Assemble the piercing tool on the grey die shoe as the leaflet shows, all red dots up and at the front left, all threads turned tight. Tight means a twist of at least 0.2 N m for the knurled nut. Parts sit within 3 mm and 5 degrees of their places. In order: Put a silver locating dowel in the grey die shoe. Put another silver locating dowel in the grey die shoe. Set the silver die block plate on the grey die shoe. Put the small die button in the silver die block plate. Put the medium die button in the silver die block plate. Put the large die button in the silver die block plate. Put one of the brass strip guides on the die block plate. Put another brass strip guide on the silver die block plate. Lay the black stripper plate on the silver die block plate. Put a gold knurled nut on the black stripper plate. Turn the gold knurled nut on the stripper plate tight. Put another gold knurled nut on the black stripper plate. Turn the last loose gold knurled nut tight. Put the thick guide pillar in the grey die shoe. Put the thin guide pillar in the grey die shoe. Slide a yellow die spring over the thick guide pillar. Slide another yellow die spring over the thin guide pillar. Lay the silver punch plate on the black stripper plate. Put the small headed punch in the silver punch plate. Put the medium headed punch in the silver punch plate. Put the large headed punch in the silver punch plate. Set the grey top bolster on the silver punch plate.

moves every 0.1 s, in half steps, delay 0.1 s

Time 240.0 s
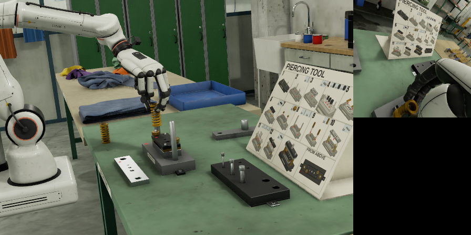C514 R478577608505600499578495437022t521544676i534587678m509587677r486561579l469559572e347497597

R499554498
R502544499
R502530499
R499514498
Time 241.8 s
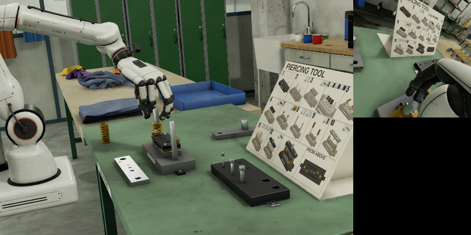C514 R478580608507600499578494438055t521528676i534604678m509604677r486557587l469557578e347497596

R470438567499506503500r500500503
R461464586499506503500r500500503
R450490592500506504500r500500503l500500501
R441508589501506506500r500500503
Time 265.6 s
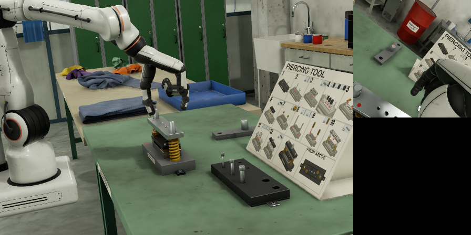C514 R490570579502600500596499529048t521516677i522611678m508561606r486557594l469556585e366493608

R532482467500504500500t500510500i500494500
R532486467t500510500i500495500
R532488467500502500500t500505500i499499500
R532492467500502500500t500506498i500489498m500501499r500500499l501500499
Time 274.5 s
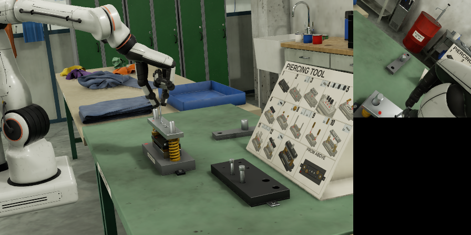C514 R483569591505600503593494537000t522553676i524578679m509564589r486561579l469559572e356495612

R500510500
R498510501
R498508501
hold
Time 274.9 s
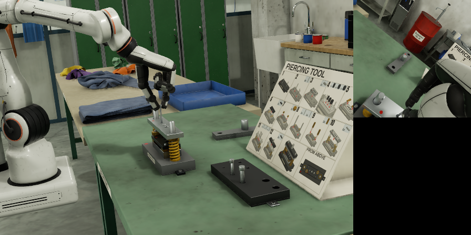C514 R483571592504600504593494537000t522553676i524578679m509564589r486561579l469559572e356495611

hold
R500510500
R500522500
R500532500499500498500
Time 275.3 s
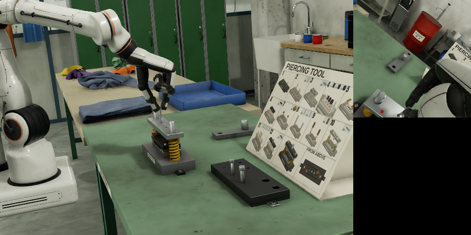C514 R483572592505600504593494537000t522553676i524578679m509564589r486561579l469559572e357495611

R500534500
R500526500
R500518500
R500508500
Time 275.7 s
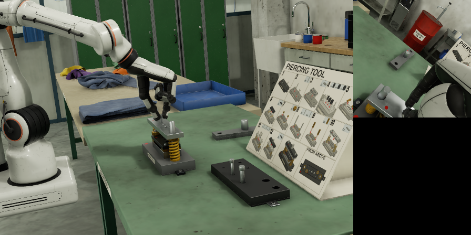C514 R483579592505600504593494537000t522553676i524578679m509564589r486561579l469559572e358495611

hold
hold
Rt501505499i500495498
R500498500t499500500i500499500
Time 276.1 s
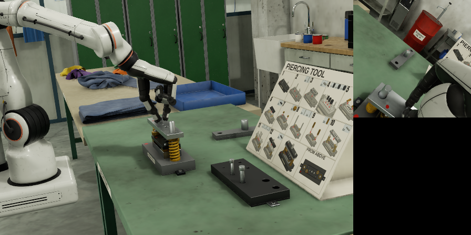C514 R483580592505600504593494537000t522553676i524578679m509564589r486561579l469559572e358494611

R500496500t500499500i500501500
Rt500499500i500502500
R500496500t501498500i500502500
R500494500t501498500i500503500
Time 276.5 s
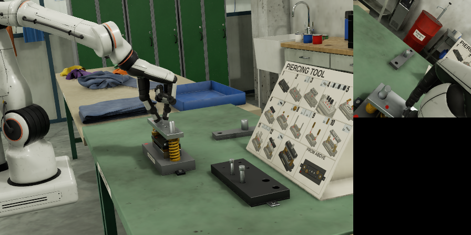C514 R483580592505600504593494537000t521551677i523579679m509564589r486561579l469559572e358495611

R499484498t500492500i499509500m500498506r500497504l501497503
R501472497t500487500i498514500m500499505r500498504l500498504
R508454490t499487500i498515500m500498510r500497509l501497508
R517446478498502501500t500493500m500500506r500500506
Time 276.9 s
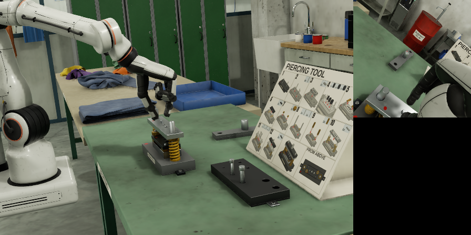C514 R483576591505600504593494537011t522543677i523588679m509563593r486559583l469557575e357495611

R536458451499504503500m500501506r500499504l501500503
R554478426499506503500m500500503r500500503l501500502
R564490413499508503500m500500503r500500503l500500503
R566492412499508503500m500500503r500500503
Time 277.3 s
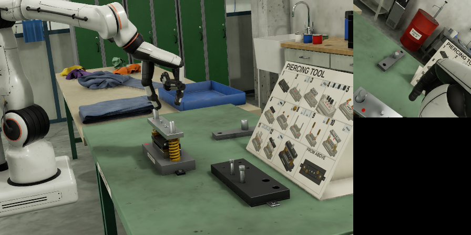C514 R490567581504600503594495534023t521536677i522598679m509563601r486558589l470556581e366493608

R565498414498506501500m500500503r500500503l500500502
R563508414497506499500r500499502
R561520415497508499500m500499502l501500501
R562528417497508499500
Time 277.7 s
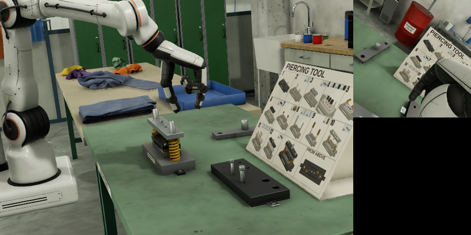C514 R505567562502600503596497530023t521536677i522598679m509562604r486558593l469556584e384494598

R560536420497508499500
R558542421497508499500
R556546422496506500500
R554548426495506499500
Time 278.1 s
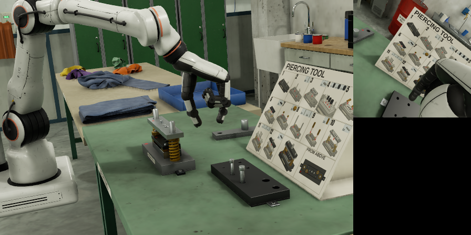C514 R518575544500600502597499524022t521536677i522598679m509561605r486557594l470556584e401499586

R546550440496506498500
R532550456
R514542477
R503532493498502497500
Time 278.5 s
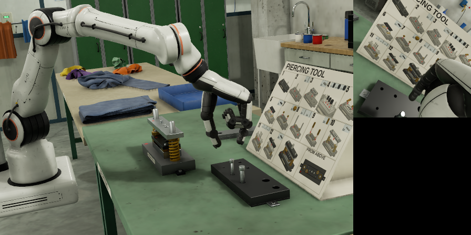C514 R528586530499600501598501521022t521536677i522598679m509561605r486557594l470556584e413507577

R498514501
hold
hold
hold
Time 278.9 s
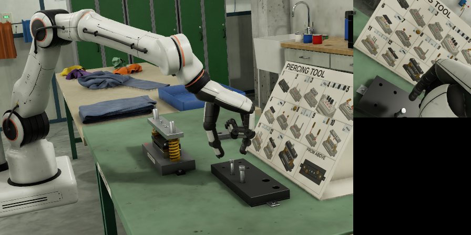C514 R529591529500600500598500520022t521536677i522598679m509561605r486557594l470556584e414508576

R499498503
hold
R498496504
hold
hold
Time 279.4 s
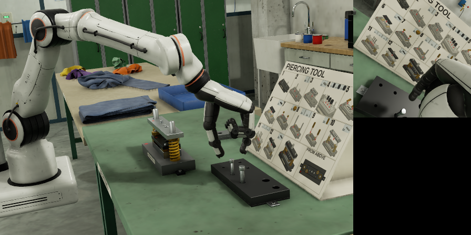C514 R529591529500600500598500520022t521536677i522598679m509561605r486557594l470556584e414508576

hold
R498512501t500504500i500495500
R498524501t500506500i500493500
R498528501i500492500
R497522502t500505500i500492500
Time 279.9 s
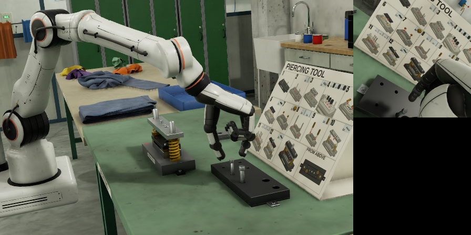C514 R529593529500600500598500520017t521539677i522594679m509561605r486557594l470556584e414508576

R498512501t500505500i501492500
R498504501t500505500i501492500
Rt500505500i501492500
Rt500505500i501492500
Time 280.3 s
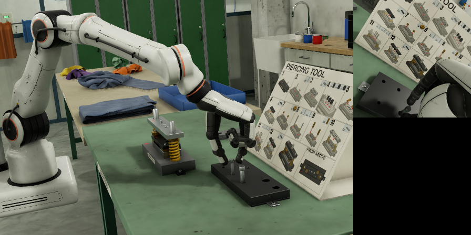C514 R529597529500600500598500520006t522546677i523584679m509561605r486557594l470556584e415508576

Rt500505499i501492499
Rt499501500i500496499
Rt500505498i501493497m500500499r500500499l500500499
Rt501510497i502491496m500500496r500500496l500500496
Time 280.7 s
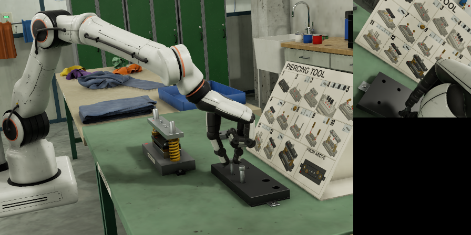C514 R529597529501600500598499520000t521548677i523578679m509561605r486557594l470556584e414508576

Rt502512496i502489496m500499495l501500496
Rm500500495r500500496l501501496
Rm500500495r500500496l501501496
Rm500500495r500500496
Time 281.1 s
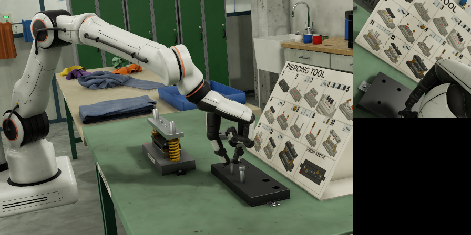C514 R529597529501600500598499520000t521550676i523578678m509561600r486557589l470556580e414508576

R497490502m500500496r500501496l500501497
R497480502m500500496r500501496l500501497
R497466499m500500496r500501496l500501497
R498456501
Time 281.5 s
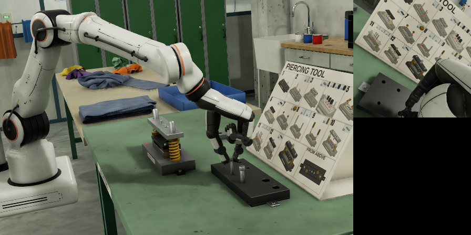C514 R529595530501600500598499520000t521550676i523578678m509561595r486558584l470558576e414508576

R490446511m500501497r499501497l500501498
R476436530
R461430549
R450434565t502510498m500502498r500502499l500501499
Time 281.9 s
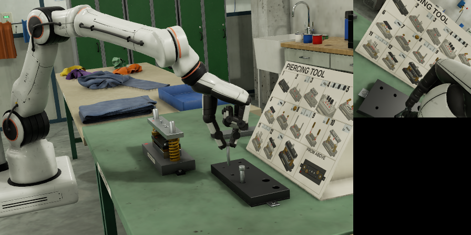C514 R526584532501600500598499520000t521550676i523578678m509562591r486559581l469559573e410505579

R441442573
R438444579
R436448580
R436456580
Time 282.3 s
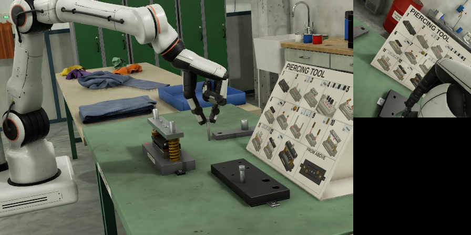C514 R515571547502600499598499520000t521549677i523577678m509564589r486560580l469560572e395497591

R434466584
R432476585
R433484587
R433492587
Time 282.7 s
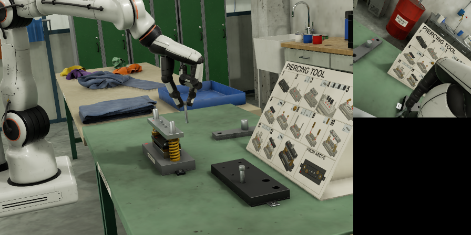C514 R500563566502600499598498520000t521549677i523577678m509564589r486560580l469560572e376493603

R436500580
R445508568503498505500
R461516549
R482524525
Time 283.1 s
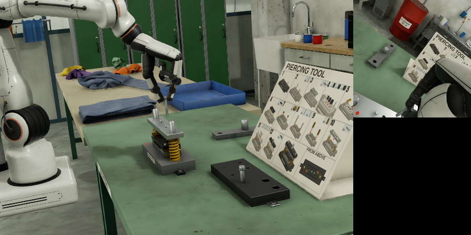C514 R487563583501600499598499520000t521549677i523577678m509564589r486560580l469560572e359494610

R495522508501500502500
hold
hold
hold
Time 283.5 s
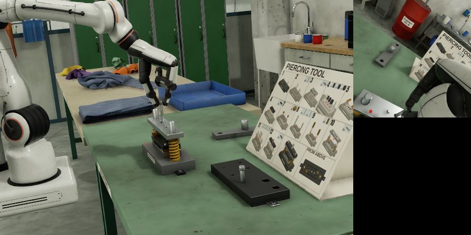C514 R485567586500600500598500520000t521549677i523577678m509564589r486560580l469560572e356495611

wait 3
R500500500
hold
hold
R502502499
R502508499
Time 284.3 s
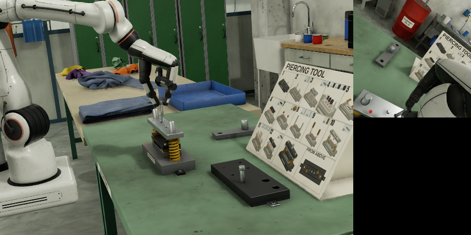C514 R485567586500600500598500520000t521549677i523577678m509564589r486560580l469560572e357495611

R503510501499500503500
R503508501t503511497i501490497r499501499
R502506499
R499508498
